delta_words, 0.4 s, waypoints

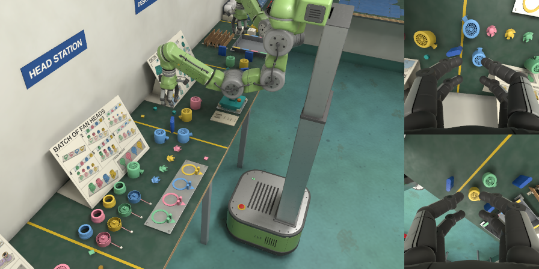R 245 932 2093, 0 100 0, -39 0 92, 24, tips 19 -20 146, 18 20 146, -18 20 146, -18 -20 146. L -123 976 1405, 0 100 0, -27 0 -96, 30, tips 18 23 146, 18 -23 147, -18 -23 147, -18 23 146. Base. Camera 1197, 2 64 77, 100 -3 0

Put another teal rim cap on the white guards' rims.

R up 1 near 2 tipaway 0 open 1t500500500i500500500m500500500r500501500 L near 1 cw 1t500500500i500500499m500500500r500501500 B513479500
